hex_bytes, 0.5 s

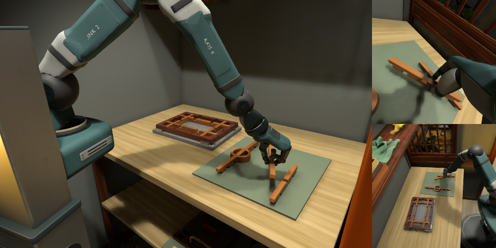R 252 379 640, 2 96 27, 95 6 -31, 2, tips 15 35 124, 17 58 125, 6 44 66. Base. Camera 452, -1 36 93, 100 3 0

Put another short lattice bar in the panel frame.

8EB6FD7A482783A7E6FF980080080080080080080180E7DB800800800
